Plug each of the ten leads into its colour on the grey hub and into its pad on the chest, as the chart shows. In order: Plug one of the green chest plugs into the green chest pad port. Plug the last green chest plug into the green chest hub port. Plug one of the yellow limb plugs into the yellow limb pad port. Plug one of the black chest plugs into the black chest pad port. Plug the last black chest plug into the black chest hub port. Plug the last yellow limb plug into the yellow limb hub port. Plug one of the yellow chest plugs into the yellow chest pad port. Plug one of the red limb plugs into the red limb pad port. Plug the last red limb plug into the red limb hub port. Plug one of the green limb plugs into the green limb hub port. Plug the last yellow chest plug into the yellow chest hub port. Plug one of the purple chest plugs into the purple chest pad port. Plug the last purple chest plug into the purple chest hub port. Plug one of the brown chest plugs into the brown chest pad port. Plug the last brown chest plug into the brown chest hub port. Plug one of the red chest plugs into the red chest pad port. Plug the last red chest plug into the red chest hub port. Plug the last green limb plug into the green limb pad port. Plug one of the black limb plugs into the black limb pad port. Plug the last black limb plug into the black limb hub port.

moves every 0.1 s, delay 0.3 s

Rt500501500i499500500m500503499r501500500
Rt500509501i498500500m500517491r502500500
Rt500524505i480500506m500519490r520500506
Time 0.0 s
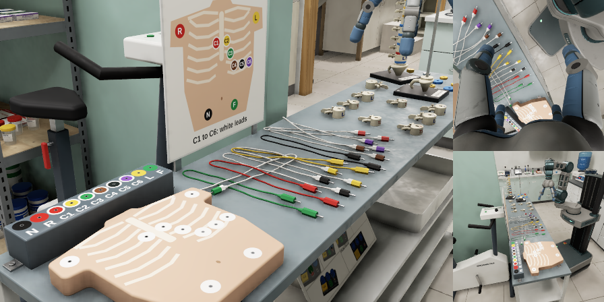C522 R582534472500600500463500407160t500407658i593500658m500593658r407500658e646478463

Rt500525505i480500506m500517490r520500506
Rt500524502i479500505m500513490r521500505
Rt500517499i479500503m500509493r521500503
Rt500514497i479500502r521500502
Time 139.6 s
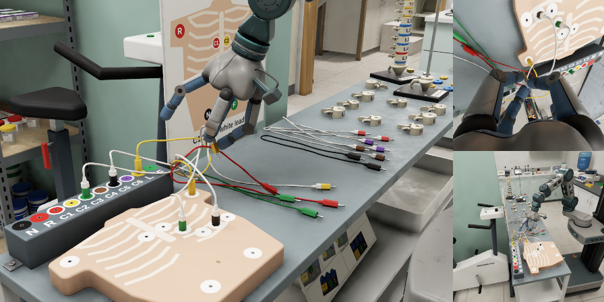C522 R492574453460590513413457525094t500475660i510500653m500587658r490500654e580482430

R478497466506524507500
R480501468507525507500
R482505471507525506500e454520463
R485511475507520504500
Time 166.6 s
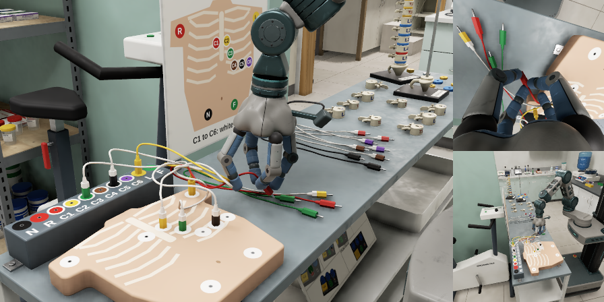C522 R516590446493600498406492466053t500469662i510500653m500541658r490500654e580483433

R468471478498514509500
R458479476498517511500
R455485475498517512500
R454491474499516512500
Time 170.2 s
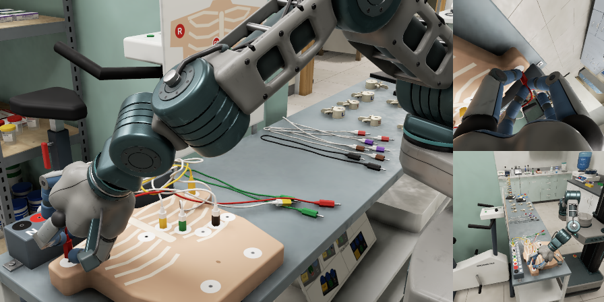C522 R444593401445574539440432543053t500469662i510500653m500541658r490500653e534507394

R499502501492500490500
R498501502489500485500
R498500501487499481500
R498500501486499481500
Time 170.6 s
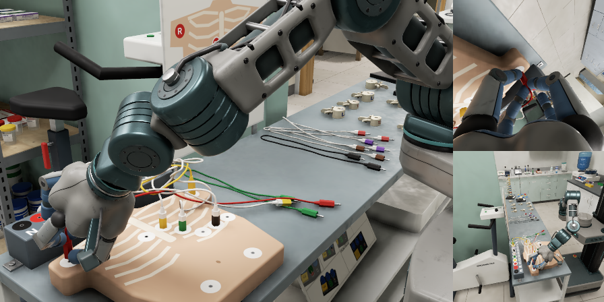C522 R444593401448577536437437545053t500469662i510500653m500541658r490500653e533506396

R498501502488500484500
R499504502493500490500
R499508501497500496500
R499512500
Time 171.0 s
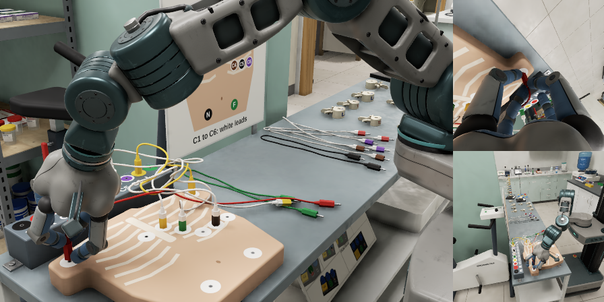C522 R443594401470593521424463554053t500469662i510500653m500541658r490500653e526506403

R500514501499500499500t500502500
R500512500
R502508500
R502504499
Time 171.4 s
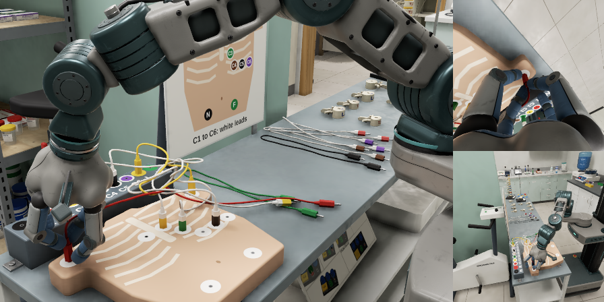C522 R443596401475595517422470555052t500469662i509500653m500541658r491500653e524507404

R503499499
R502498499
hold
hold
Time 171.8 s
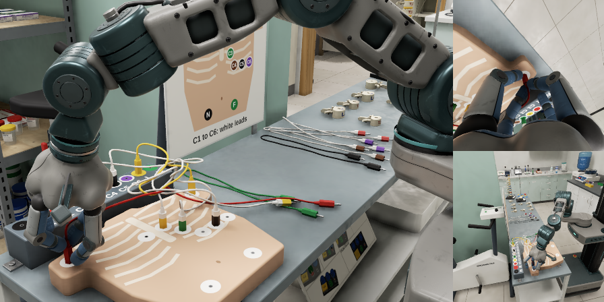C522 R443595401476596516422471556051t500471662i509500653m500541658r490500653e524507404

Rt500489496i508500499m500518501r492500499
Ri508500500m500519502r492500500
Rt500490496m500519501
Rt500489498i509500502m500515500r491500502
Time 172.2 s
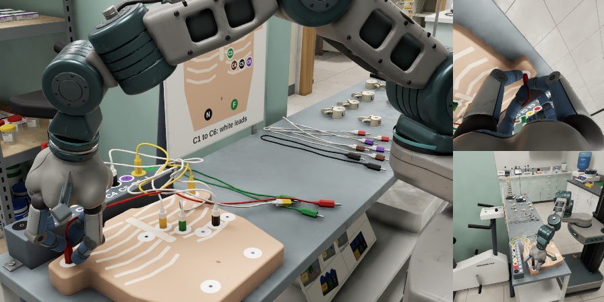C522 R443595401476596516422471555051t500471662i510500653m500541658r490500653e524507404

Ri504500503m500512500r496500503
Ri500500503m500509501r500500503
Ri496500502m500507501r503500502
Ri497500502m500506501r502500502
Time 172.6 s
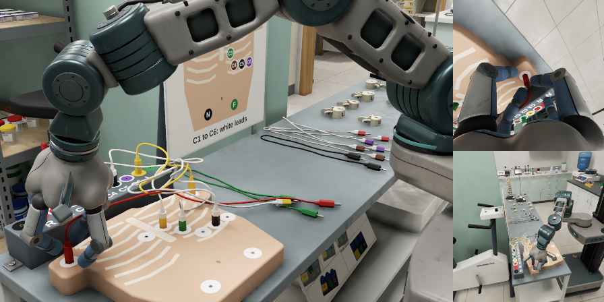C522 R443595401476596516422471555091t500455658i520500654m500565659r480500654e524507404

Rm500507500
Ri500500501m500507500
Rm500507500
Rm500507500
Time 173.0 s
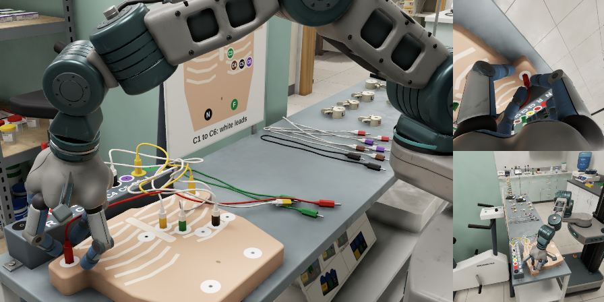C522 R443595401476596516422471555101t500453657i518500657m500573660r482500657e524507404

R500498500m500507499
R500487500m500507499
R500474500m500507499
R500464500m500506499
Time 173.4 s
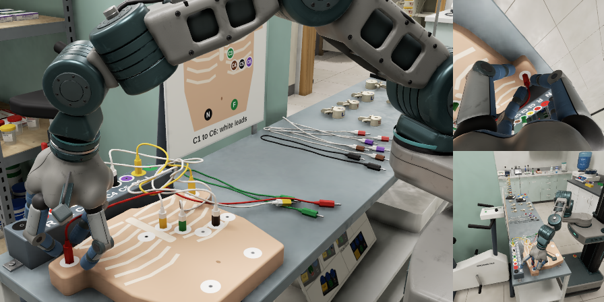C522 R443595401476596516422471555110t500453657i518500657m500582660r482500657e524507404

R502460501m500506498
R510461507500498500500m500505498e515486506
R520467515500495499500m500504499
R531480524499493498500
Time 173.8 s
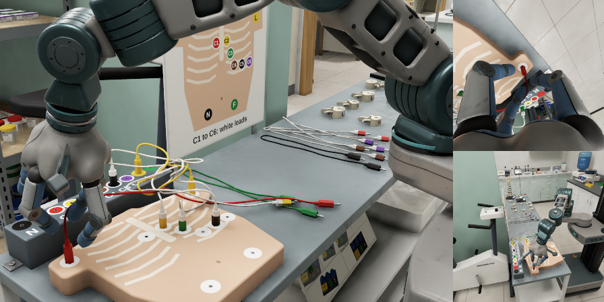C522 R444581401476596516422471555117t500453657i518500657m500589659r481500657e527501404

R539492528498491497500
R543499530498490496500
R543500531498490496500
R542500530499490497500
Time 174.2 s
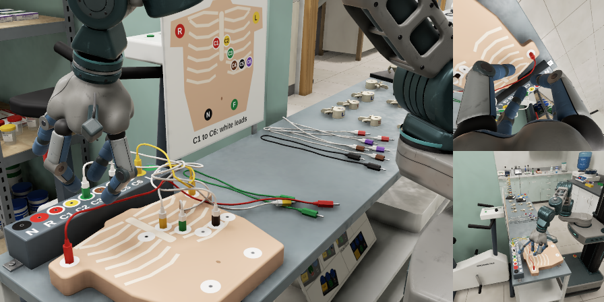C522 R455572410476596513416473548121t500453657i518500657m500593657r481500657e540494413

R543500531499490497500
R543500531499490496500
R543501531498490496500
R542500530498490496500
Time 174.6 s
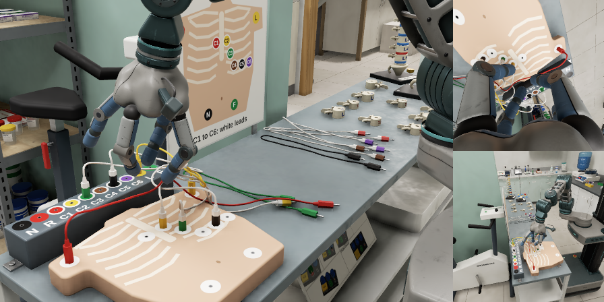C522 R473572423479597508409477535121t500453657i518500657m500593657r481500657e556487422

R543499531499490496500
R542500531500490496500
R542501531499490496500
R543500531499491496500
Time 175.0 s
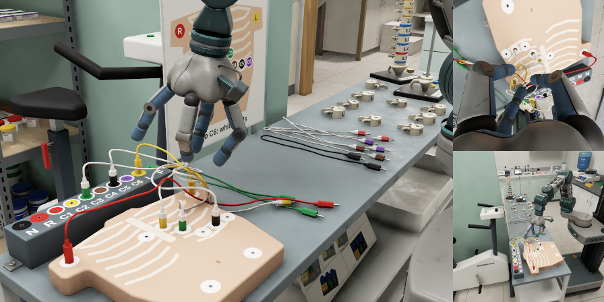C522 R492572436483598504404482521121t500453657i518500657m500593657r481500657e571483429

R543500531500491496500
R541502530500490496500
R539507529500490496500e521502506
R530516522500492497500
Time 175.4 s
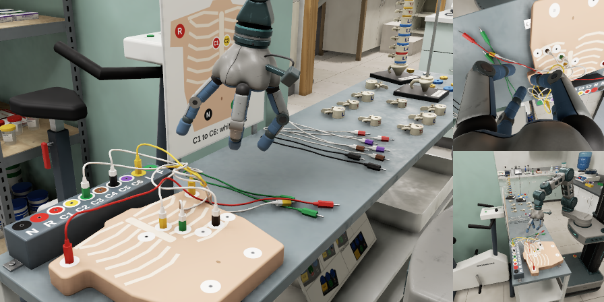C522 R510572449487599501401487507121t500453657i518500657m500593657r481500657e583481432

R521525514
R509532507500499499500
R504533503
R501530501
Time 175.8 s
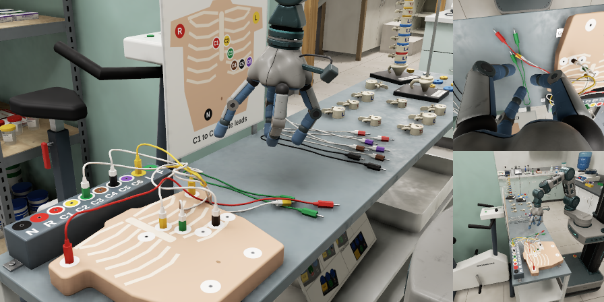C522 R523578459491600499401491496121t500453657i518500657m500593657r481500657e589482435

R500526500
R499516500
R500506500
hold
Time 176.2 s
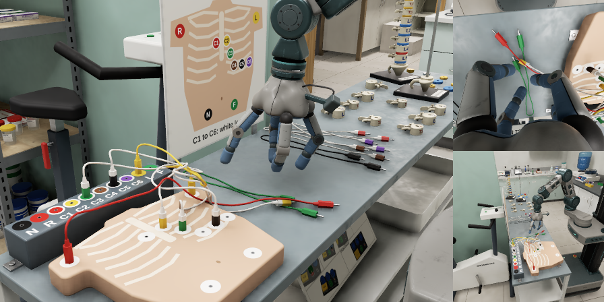C522 R524591460492600499400492496121t500453657i518500657m500593657r481500657e583485437

hold
hold
R511501499500502500500
R523502498500504500500
R534503497500506500500
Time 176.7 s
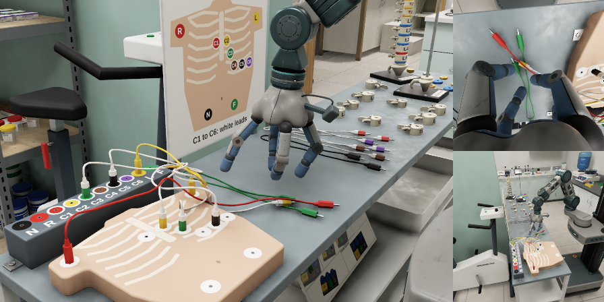C522 R524593460492600500400492496121t500453657i518500657m500593657r481500657e583485438

R540505498500507500500
R536505498500506500500
R528503498500505500500
R515502498
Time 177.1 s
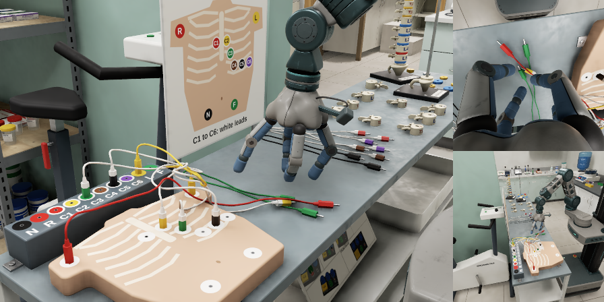C522 R532594459491600500400491501121t500453657i518500657m500593657r481500657e589484436

hold
hold
hold
Rm500516492
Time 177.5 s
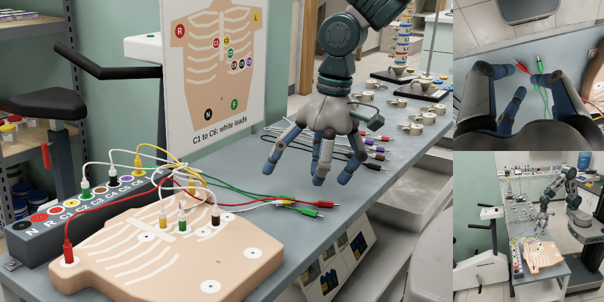C522 R544595459491600501401491508121t500453657i518500657m500593657r481500657e597482434

Rm500519490
Rm500518490
Rm500513490
Rm500509493
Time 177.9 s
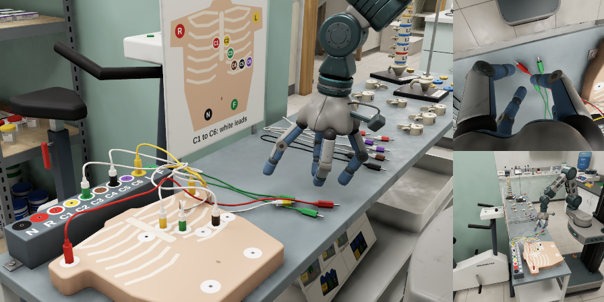C522 R544596459491600501401491508124t500453657i518500657m500596657r481500657e597482434

hold
hold
hold
hold
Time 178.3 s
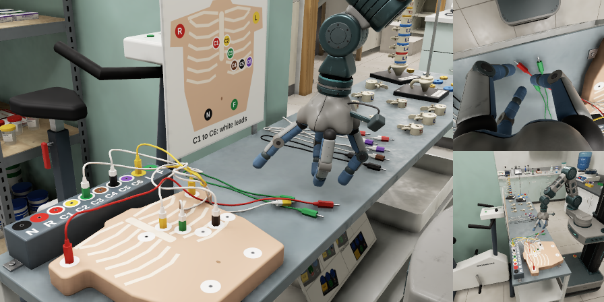C522 R544596459491600501401491508144t500453657i518500657m500616644r481500657e597482434

R499510500
R499519500
R499522499500499500500
R499519499
R499515499
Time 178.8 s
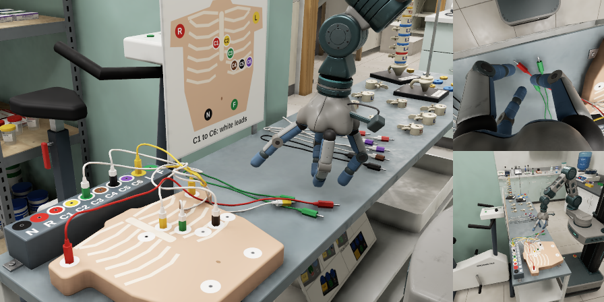C522 R544598459491600501401491508146t500453657i518500657m500618643r481500657e594483435

R499510500
R500507500
R500506500
R500504500
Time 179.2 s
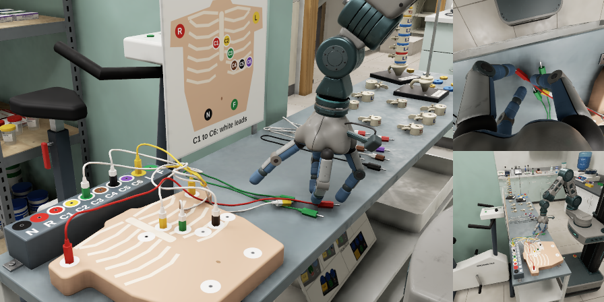C522 R543606458492600501401492507146t500453657i518500657m500618643r481500657e589485437

hold
hold
Ri489500494r511500494
hold
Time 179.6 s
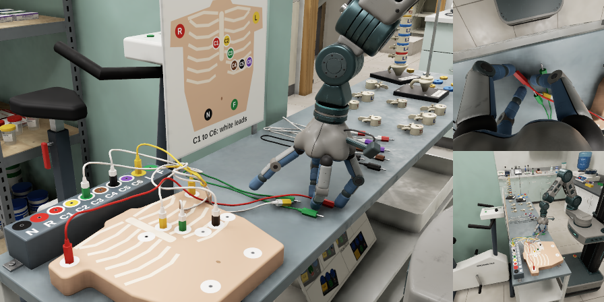C522 R544608458492600501401492507146t500453657i518500657m500618643r481500657e588486438

Ri489500494r511500494
Ri489500494r511500494
Rt500499501i490500494r511500494
Ri490500494r510500494
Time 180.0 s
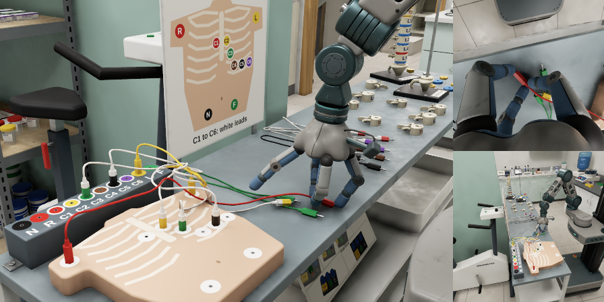C522 R544608458492600501401492507146t500453657i510500653m500618643r489500653e588486438

hold
Rt500499500
hold
Rt500500499
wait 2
R499491501
R497482502t500501501
R490477507e509497496
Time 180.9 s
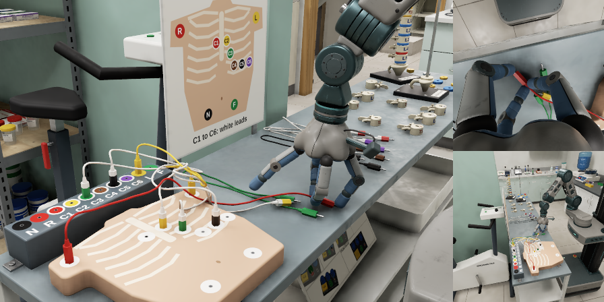C522 R543608458492600501401492507146t500452657i510500653m500618643r490500653e588486438

R484478512
R483481514
R485486512t500500499
R491492507
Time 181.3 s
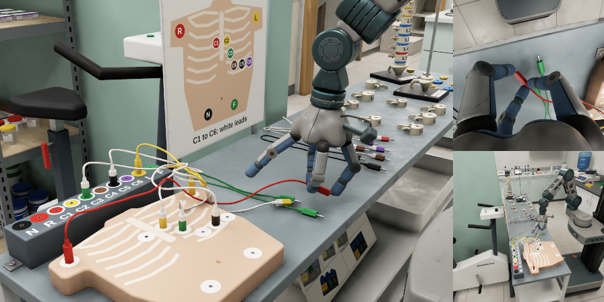C522 R540599461491600501401491507146t500453658i510500653m500618643r490500653e591484437

hold
hold
hold
Rt500511503
